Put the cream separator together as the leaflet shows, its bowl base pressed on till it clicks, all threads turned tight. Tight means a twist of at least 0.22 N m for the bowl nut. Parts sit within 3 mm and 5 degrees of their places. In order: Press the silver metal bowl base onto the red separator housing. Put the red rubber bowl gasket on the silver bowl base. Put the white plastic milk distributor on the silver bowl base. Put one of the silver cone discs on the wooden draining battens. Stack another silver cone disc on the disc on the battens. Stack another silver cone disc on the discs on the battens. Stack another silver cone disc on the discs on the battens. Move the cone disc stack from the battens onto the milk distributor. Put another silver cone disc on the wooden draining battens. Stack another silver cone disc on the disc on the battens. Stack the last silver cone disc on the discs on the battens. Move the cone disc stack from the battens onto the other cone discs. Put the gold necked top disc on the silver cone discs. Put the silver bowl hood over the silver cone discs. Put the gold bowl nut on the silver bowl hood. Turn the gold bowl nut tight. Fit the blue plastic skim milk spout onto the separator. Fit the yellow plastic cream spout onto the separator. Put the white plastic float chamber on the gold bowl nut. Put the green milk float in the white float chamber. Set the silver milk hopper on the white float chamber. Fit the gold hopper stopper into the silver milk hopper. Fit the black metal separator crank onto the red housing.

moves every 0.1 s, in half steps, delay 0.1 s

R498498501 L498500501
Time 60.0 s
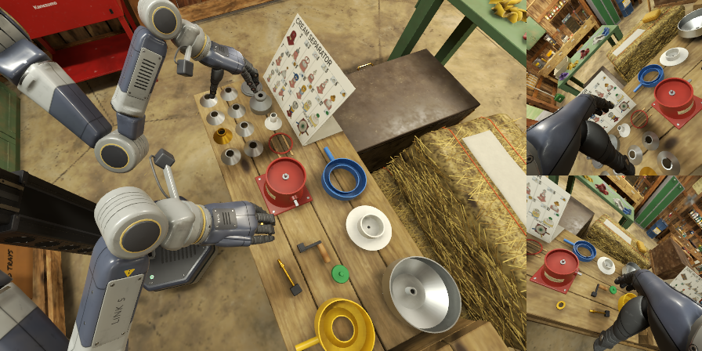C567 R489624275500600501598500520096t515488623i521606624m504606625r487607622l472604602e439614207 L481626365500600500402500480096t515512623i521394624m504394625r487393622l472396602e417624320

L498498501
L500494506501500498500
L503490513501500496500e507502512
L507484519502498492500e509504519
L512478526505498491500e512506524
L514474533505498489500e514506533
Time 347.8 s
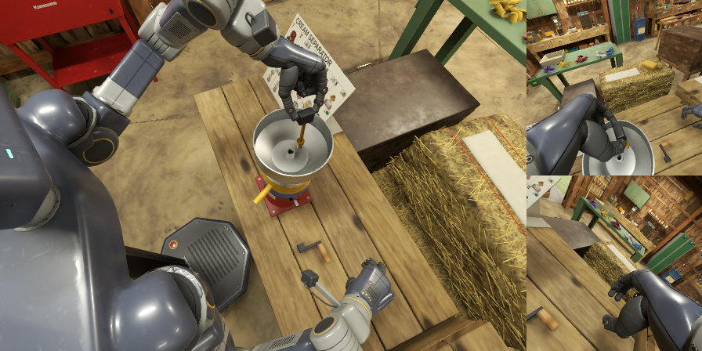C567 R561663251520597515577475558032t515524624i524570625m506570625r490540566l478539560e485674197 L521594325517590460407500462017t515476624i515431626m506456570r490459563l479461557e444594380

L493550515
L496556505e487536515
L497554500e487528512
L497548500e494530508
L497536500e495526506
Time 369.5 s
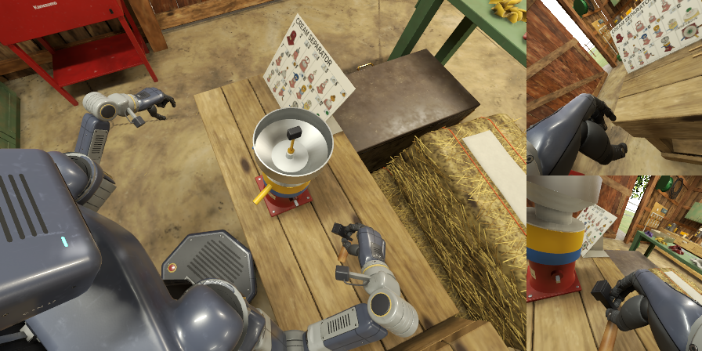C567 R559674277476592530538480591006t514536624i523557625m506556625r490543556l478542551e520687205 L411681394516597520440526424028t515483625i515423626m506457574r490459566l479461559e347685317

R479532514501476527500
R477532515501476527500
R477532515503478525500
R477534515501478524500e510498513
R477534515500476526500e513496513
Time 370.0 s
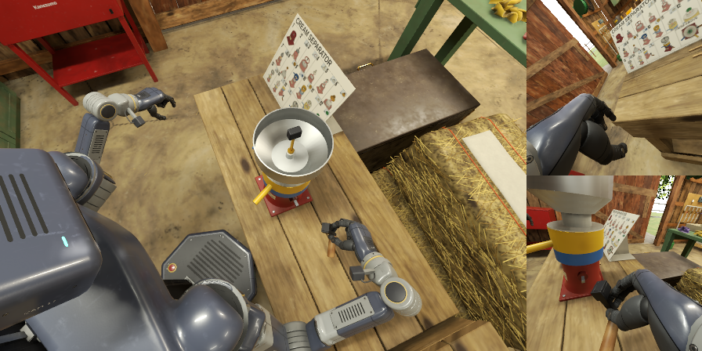C567 R552683281447581525520484597006t514536624i523557625m506556625r490543556l478542551e521688209 L411681394516597520440526424028t515483625i515423626m506457574r490459566l479461559e347685317

R479534514500476526500
R477534515500476526500
R476536517497476526500e519490518
R475538518494478526500e524484512
R476536517493478525500e525486520
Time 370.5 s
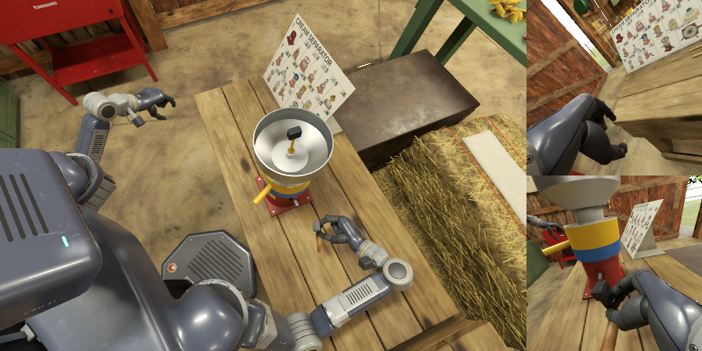C567 R545693285425565509501487599006t513536624i523557625m506556625r490543556l478542551e525687214 L411681394516597520440526424028t515483625i515423626m506457574r490459566l479461559e347685317

R478534518493478525500e525484526
R481528518494480523500e529480528
R483522517496482520500e523484532
R483516517497488513500
R484512520498494506500
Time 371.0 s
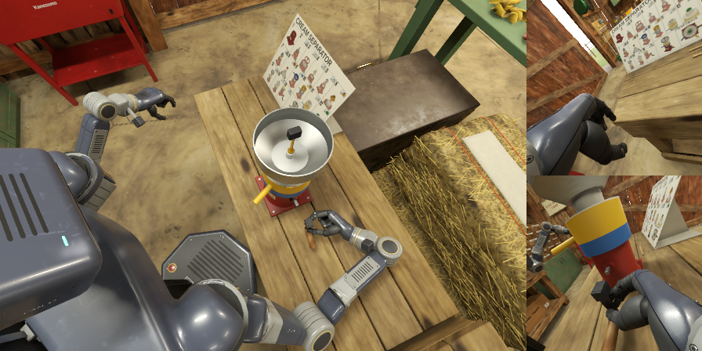C567 R539701290412546489483491598006t513536624i523556625m506556625r490543556l478542551e532683221 L411681394516597521440526424028t515483625i515423626m506457574r490459566l479461559e347685317

R483510525
R483508527
R484504526
R488500524
R493498515
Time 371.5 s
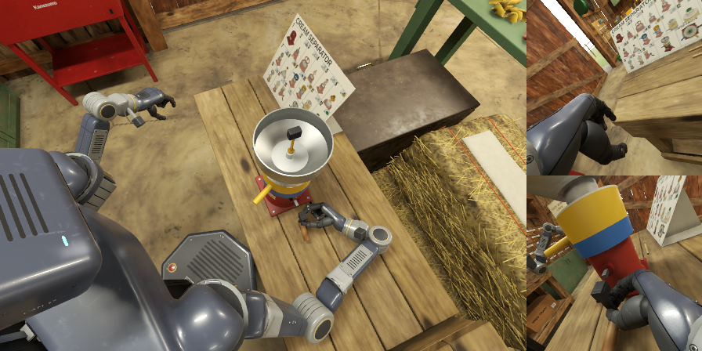C567 R535704296411543486481491598006t513536624i523556625m506556625r490543556l478542551e532684226 L411681394516597521441526424028t515483625i515423626m506457574r490459566l479461559e347685317

hold
hold
R500498497502500501500t501513495m500493497
hold
R498500499
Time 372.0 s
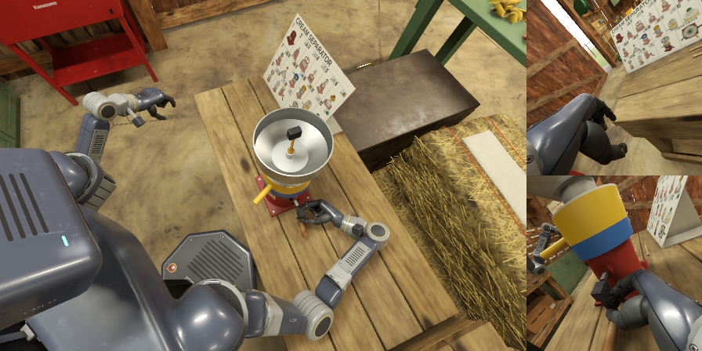C567 R534703298411543486481491598005t513536624i523556625m506556625r490543556l478542551e532684227 L411681394516597520440526424028t515483625i515423626m506457574r490459566l479461559e347685317

hold
hold
R498498499498498499500
R497496500494494498500
R496494502493492497500
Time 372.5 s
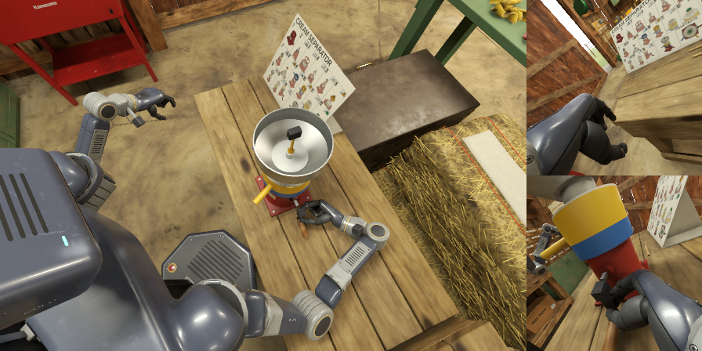C567 R534704298411543486480491598005t513536624i523556625m507556625r490543556l478542551e532684227 L411681394516597520440526424028t515483625i515423626m506457574r490459566l479461559e347685317

R495494503493492497500t502513496m499492497
R493496502493492497500
R497496500494494498500
hold
R498498499
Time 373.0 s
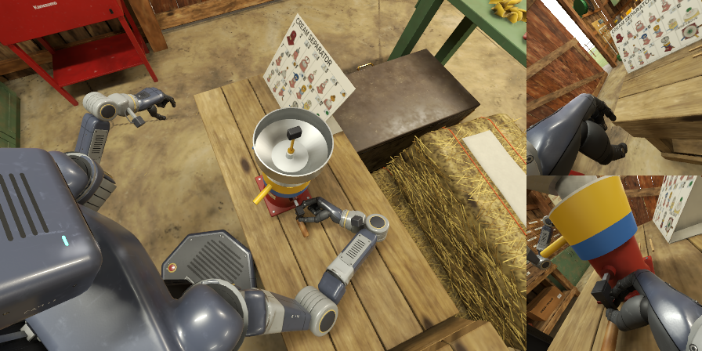C567 R533703299413544476473499596005t514536624i523556625m506556625r490543556l478542551e535681230 L411681394516597520441526424028t515483625i515423626m506457574r490459566l479461559e347685317

hold
hold
R499500502504498501500
R497500503507498501500
R497498503
R497498503
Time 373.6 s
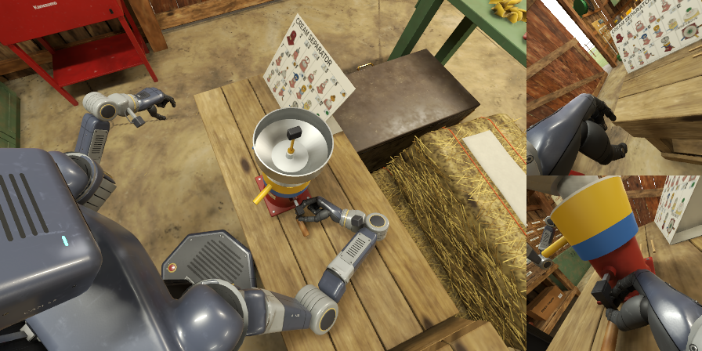C567 R533703300413544477472496596005t514536624i523556625m506556625r490543556l478542551e535681231 L411681394516597520441526424028t515483625i515423626m506457574r490459566l479461559e347685317

R496498505
R496498505
R496498505
R496500505
R497500503
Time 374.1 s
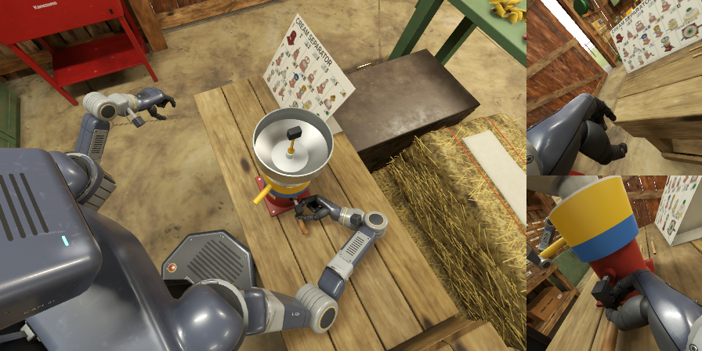C567 R532703301413544477472496596005t514536624i523556625m506556625r490543556l478542551e535681231 L411681394516597520440526424028t515483625i515423626m506457574r490459566l479461559e347685317

hold
Ri500498500m499492496
hold
hold
R496498505
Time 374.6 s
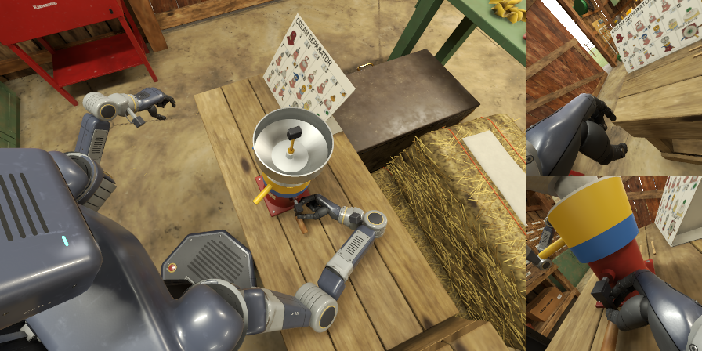C567 R532703302413544477472496596006t514536624i524557625m506556625r490543556l478542551e535681232 L411681394516597520440526424028t515483625i515423626m506457574r490459566l479461559e347685317

R494498511
R493498512
R493500512
R495500509504498501500
R497500507509496502500e507494511
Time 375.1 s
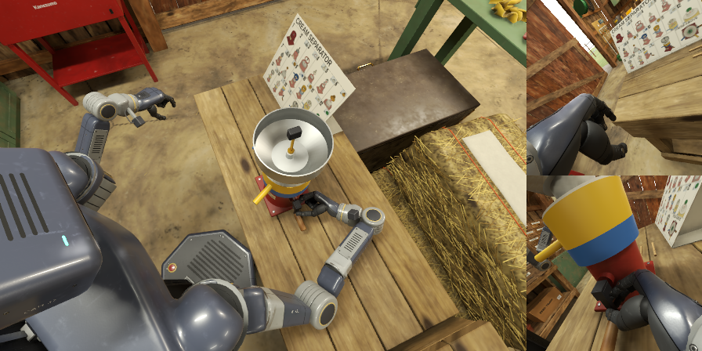C567 R531703304413544477472496596006t514536624i524557625m506556625r490543556l478542551e535681233 L411681394516597520441526424028t515483625i515423626m506457574r490459566l479461559e347685317

R498500506507496503500
R496500505506496502500
R497500503504498501500
hold
hold
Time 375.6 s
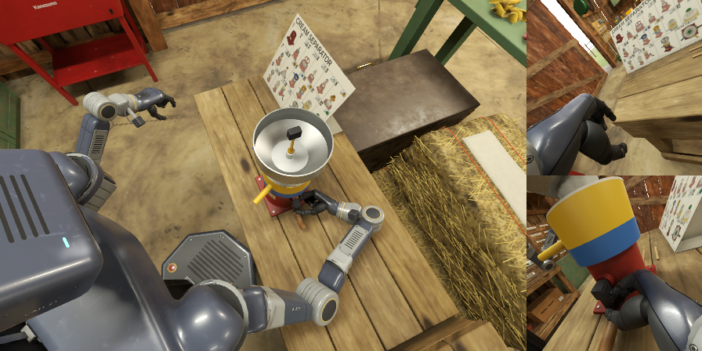C567 R531703306413544477470489595005t515535624i524557625m506555625r490543556l478542551e535680235 L411681394516597521440526424028t515483625i515423626m506457574r490459566l479461559e347685317

hold
Rt500507498i500499499m500497498
Rt500499500i500499500m500499500
Rt500499500i500502500m500502500
Rt500498500i500503500m500503500
Rt500497500i500505500m500505500
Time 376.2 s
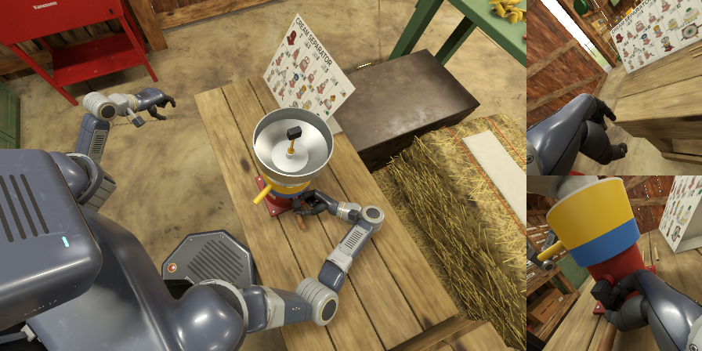C567 R531703306413544477470489595008t515533625i524557625m506554625r490543556l478542551e535680235 L411681394516597521440526424028t515483625i515423626m506457574r490459566l479461559e347685317

Ri500504500m500506500
Rm500507500
R495498503m500508501
Rm500509502
Rm500510502
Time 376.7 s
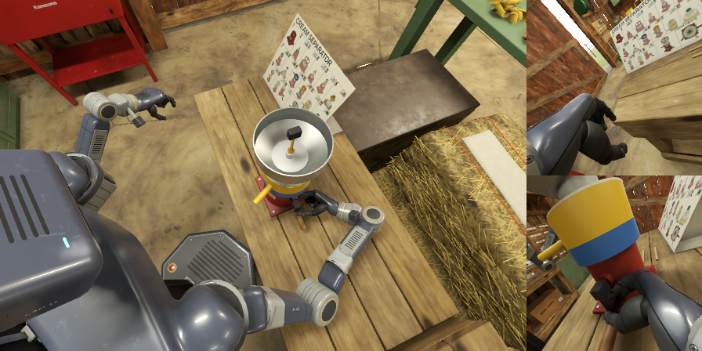C567 R531703305413544478470489595014t515530625i524562625m506555623r490543556l478542551e535680235 L411681393516597521440526424028t515483625i515423626m506457574r490459566l479461559e347685317

Rm500510502
Rm500510502
R499498507500500500500t500501500m500510503
R510498510500504500500m500510503
R521498512500508500500m500509502
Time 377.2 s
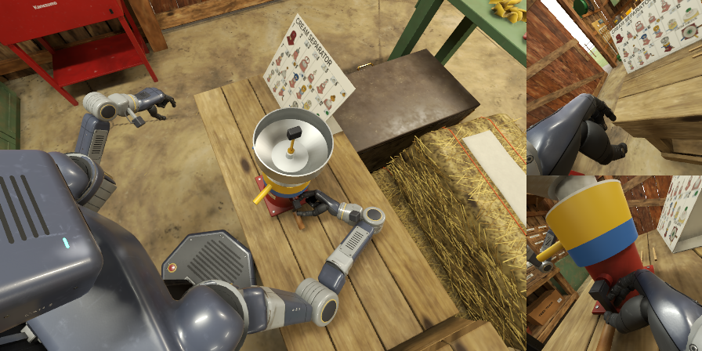C567 R532703306412544479472489595016t515530625i524562625m505560624r490543556l478542551e535680235 L411681394516597521440526424028t515483625i515423626m506457574r490459566l479461559e347685317

R531498512501512498500
R532494498501516498500m500504501
R528488471500520500500i500501500m500498500r500498502l500499502
R526482449500522500500m501495499r500499503l500499503
R525474438500524500500r500498507l501498506
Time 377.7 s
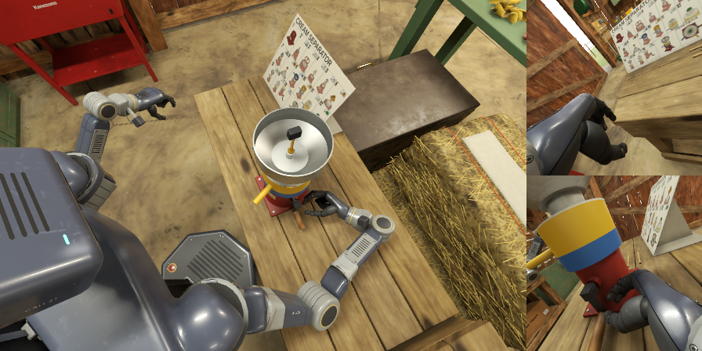C567 R540701305410544493486489598018t515531625i524562625m505566626r490542557l478541552e536680233 L411681394516597520441526424028t515483625i515423626m506457574r490459566l479461559e347685317

R524466435500522500500l500499504e479510434
R523456436500520500500r500499503
R519454448500516500500r500500502l500500502
R513464464500510500500r500500502
R506478479499504502500
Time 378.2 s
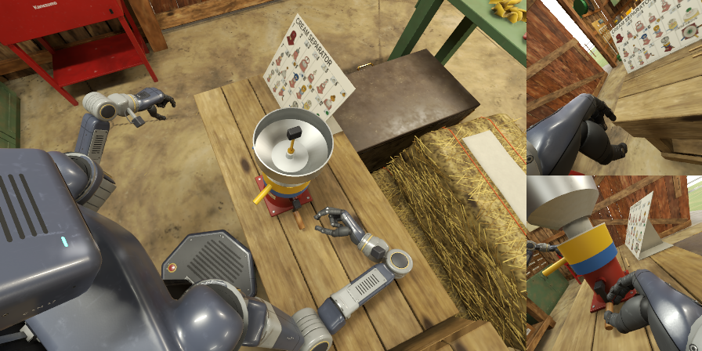C567 R546691289411544510505489599017t515531625i524563625m506563625r490540563l478540557e530683216 L411681394516597521440526424028t515483625i515423626m506457574r490459566l479461559e347685317

R502490491499502502500r500500502l501500501
Rr500500502l501500501
hold
Rl500499501
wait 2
R497498500
hold
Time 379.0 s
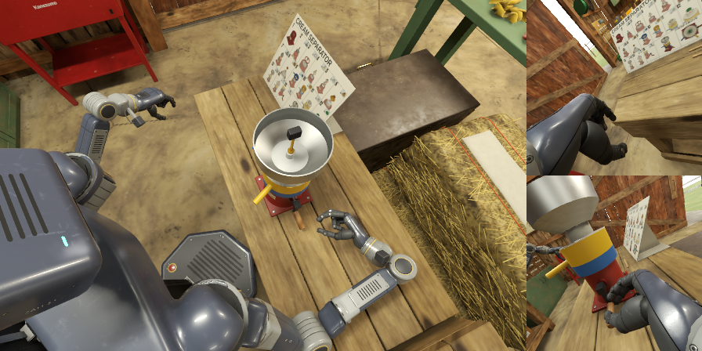C567 R547689288411544511507489599017t515531625i524563625m506563625r490540566l479539559e529683214 L411681394516597520440526424028t515483625i515423626m506457574r490459566l479461559e347685317

hold
hold
hold
hold
hold
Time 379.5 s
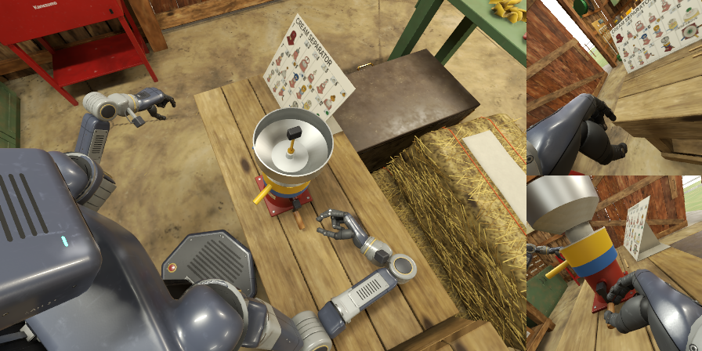C567 R546689288411544511507489599017t515531625i524563625m506563625r490540566l478539559e529683214 L411681394516597521440526424028t515483625i515423626m506457574r490459566l479461559e347685317

hold
hold
hold
hold
hold
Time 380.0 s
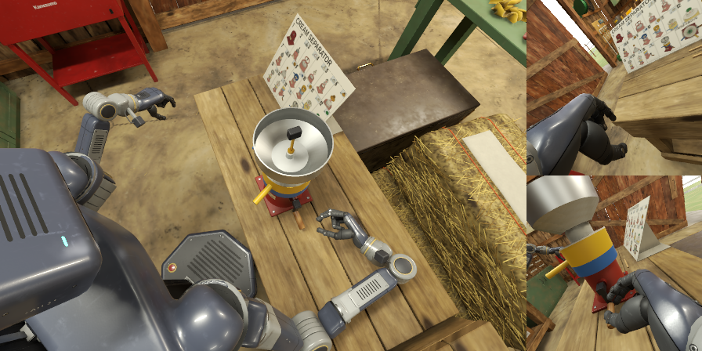C567 R546689288411544511507489599017t515531625i524563625m506563625r490540566l478539559e529683214 L411681394516597520440526424028t515483625i515423626m506457574r490459566l479461559e347685317

done
